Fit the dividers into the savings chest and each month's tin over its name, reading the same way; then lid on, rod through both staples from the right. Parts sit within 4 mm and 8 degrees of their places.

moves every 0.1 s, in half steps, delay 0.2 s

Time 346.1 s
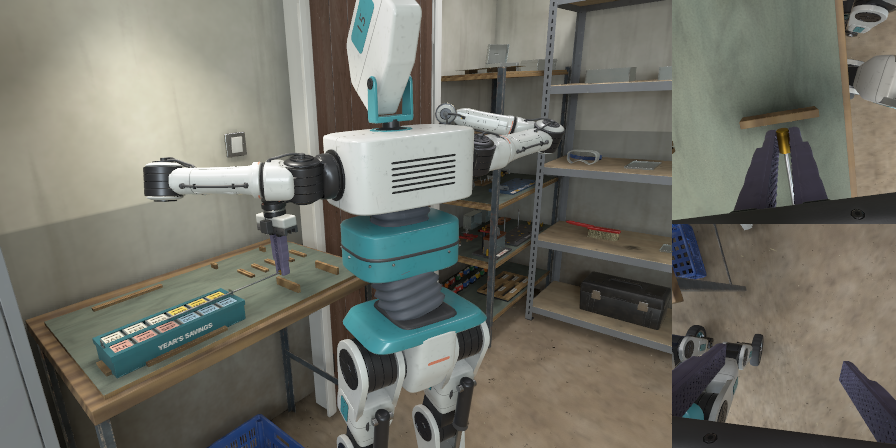C517 R586587605500600500591500542128e655540584 L453623542504600497571495430013e404543482

L431500431
L445500443
L459500458e532516435
L470500472
L477500480
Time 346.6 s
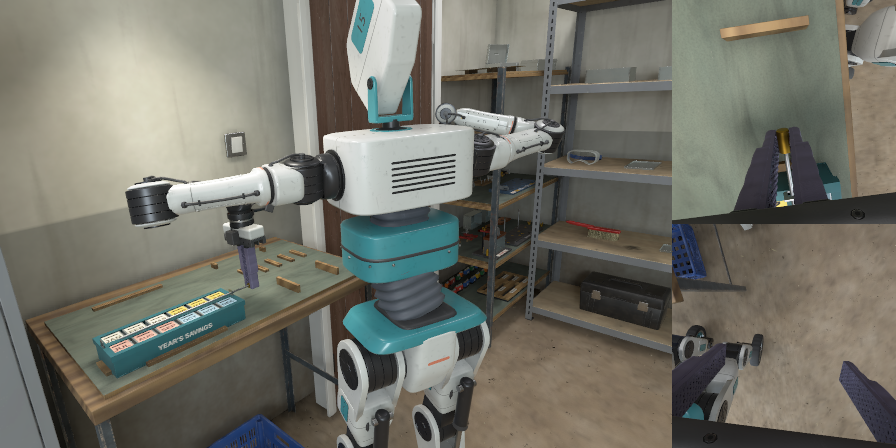C517 R586587605500600500591500542128e655540584 L435623523504600498571495430013e413547453

L488500489
hold
hold
L496500495
L490500490
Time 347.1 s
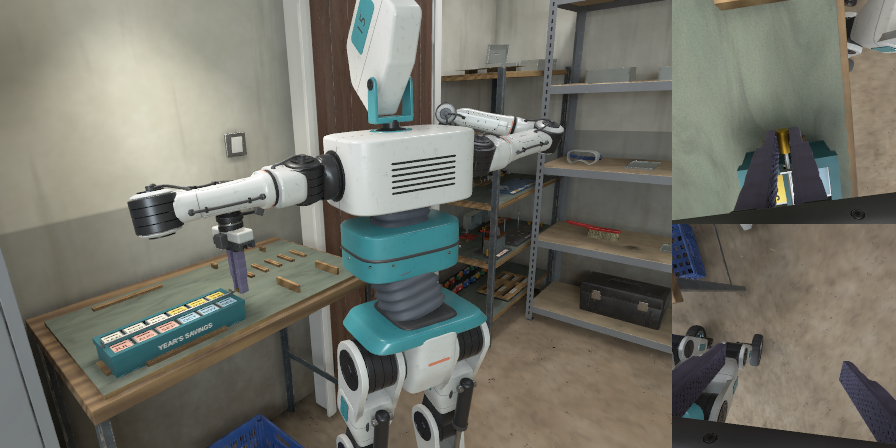C517 R586587605500600500591500542128e655540584 L432623521504600497571495430013e416548449

L488500489
L490502490
hold
hold
hold
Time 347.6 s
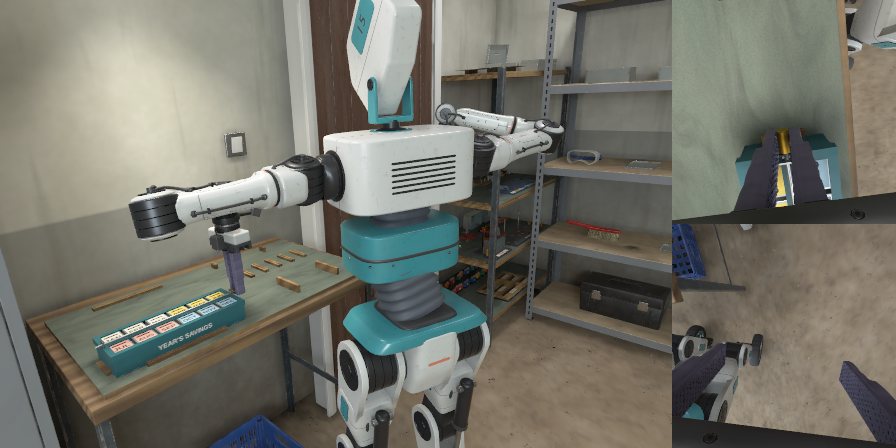C517 R586587605500600500591500542128e655540584 L429624518504600497571495430013e418548446

L500500500500500500517
hold
hold
hold
hold
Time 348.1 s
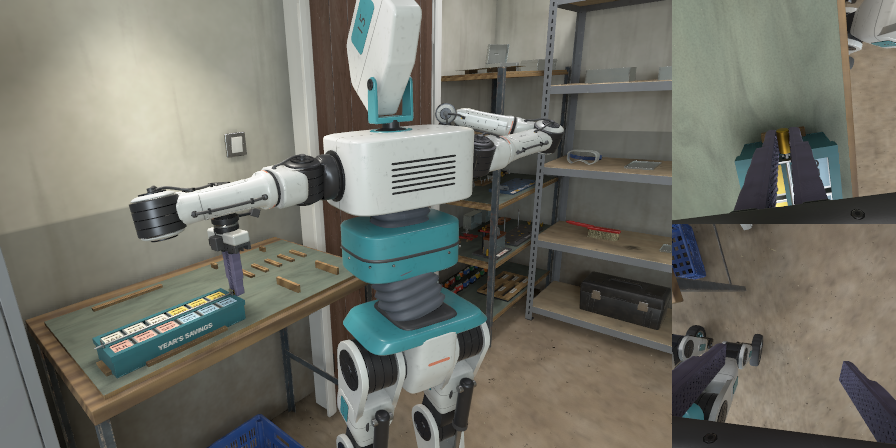C517 R586587605500600500591500542128e655540584 L429624518504600497571495430025e418548446

hold
L500490500
L500472500
L502446508500500500540
L509422524502500501500
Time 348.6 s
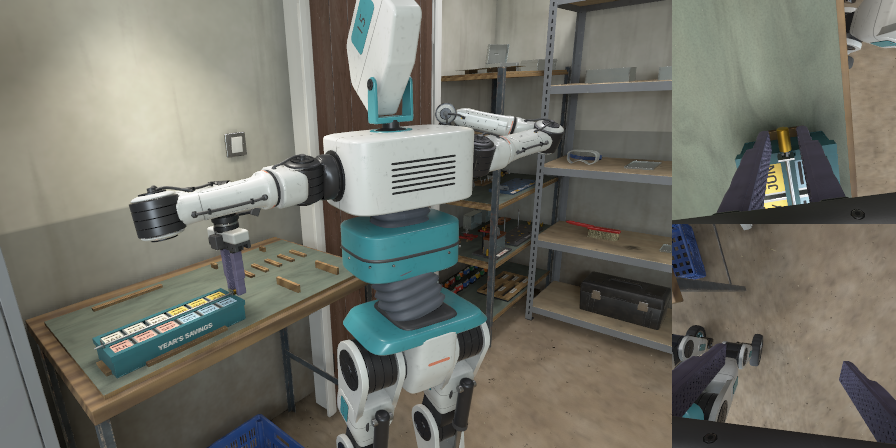C517 R586587605500600500591500542128e655540584 L429621518504600497571495430030e418548446

L516412544502500504500
L524416560502500504500
L523432561502500504500
L517454547
L510474527502500501500
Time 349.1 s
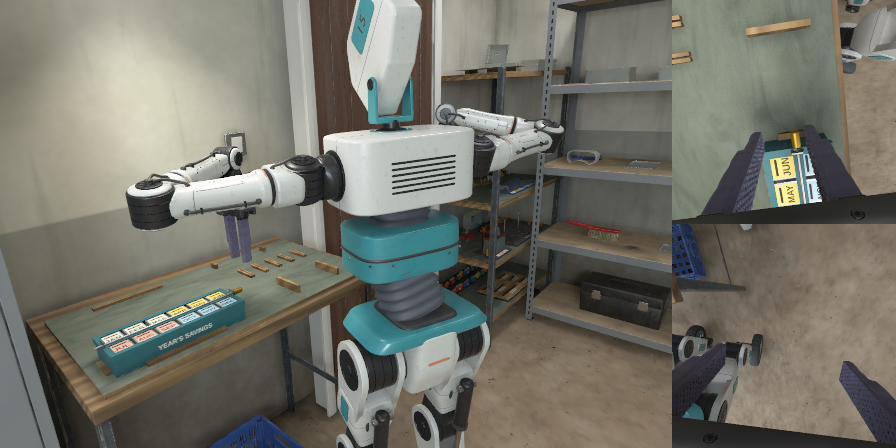C517 R586587605500600500591500542128e655540584 L434598531500600500571500430070e410544460

L503488511
hold
L500500500
hold
hold
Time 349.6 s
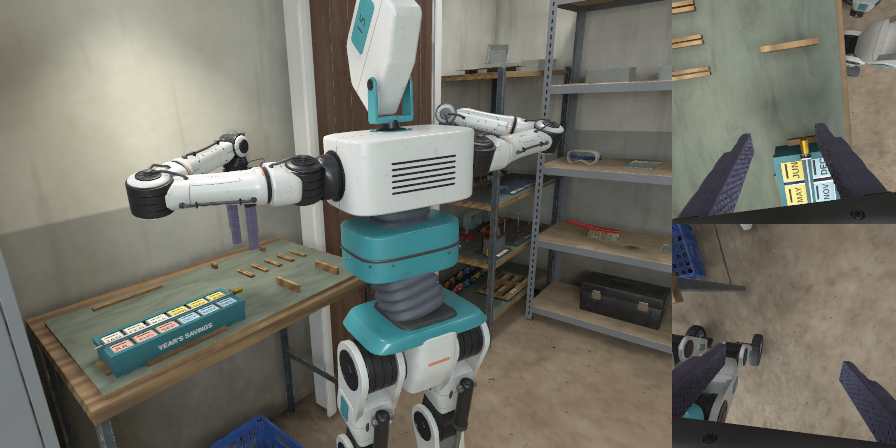C517 R586587605500600500591500542128e655540584 L435596534500600500571500430070e408542465

hold
hold
hold
hold
hold
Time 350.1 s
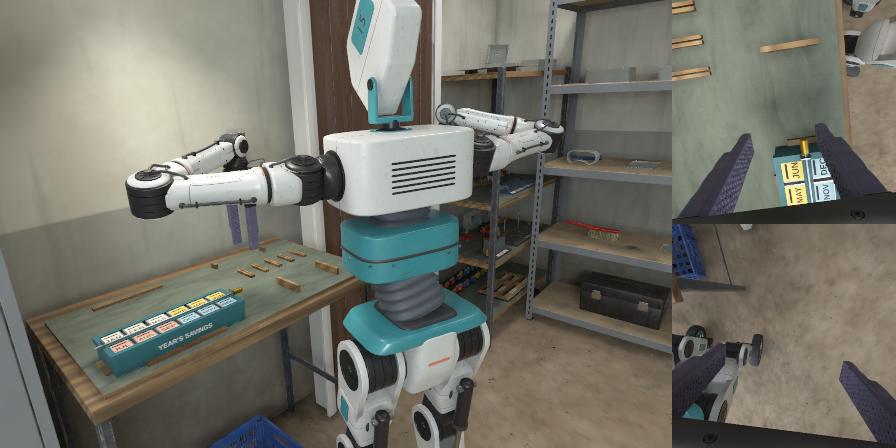C517 R586587605500600500591500542128e655540584 L435596534500600500571500430070e408542464

hold
hold
hold
hold
hold
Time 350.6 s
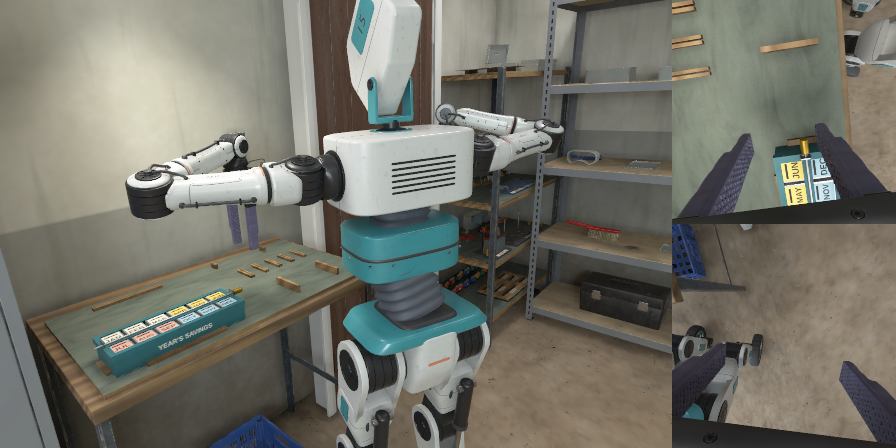C517 R586587605500600500591500542128e655540584 L435596534500600500571500430070e408542464

done
